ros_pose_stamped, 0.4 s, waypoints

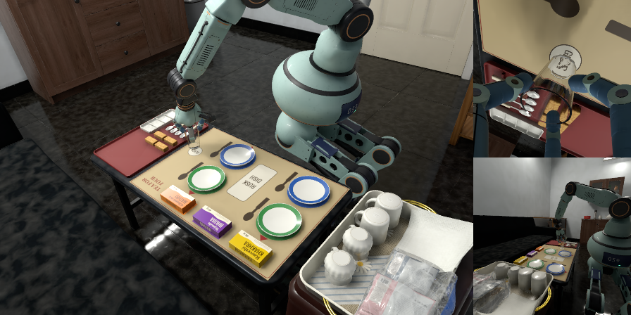R -358 -439 527, -26 20 -94, -19 -97 -15, 48, tips 0 -33 147, 25 14 146, -29 19 147. Base. Camera 533 -1086 1240, -57 55 -62, 74 67 -8
pose: {position: {x: -0.3578, y: -0.4386, z: 0.5266}, orientation: {x: -0.982, y: 0.084, z: 0.143, w: 0.090}}
gripper: {position: 0.0481}
thumb: {thumb_x: 0.0000, thumb_y: -0.0330, thumb_z: 0.1466}
index: {index_x: 0.0247, index_y: 0.0144, index_z: 0.1462}
middle: {middle_x: -0.0290, middle_y: 0.0186, middle_z: 0.1466}
base: {forward: 0.0000, left: 0.0000, turn_left: 0.000}

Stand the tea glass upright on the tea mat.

pose: {position: {x: -0.3587, y: -0.4390, z: 0.5130}, orientation: {x: -0.981, y: 0.083, z: 0.145, w: 0.094}}
gripper: {position: 0.0331}
thumb: {thumb_x: 0.0000, thumb_y: -0.0182, thumb_z: 0.1418}
index: {index_x: 0.0097, index_y: 0.0073, index_z: 0.1402}
middle: {middle_x: -0.0101, middle_y: 0.0065, middle_z: 0.1386}
base: {forward: -0.0001, left: 0.0000, turn_left: 0.000}
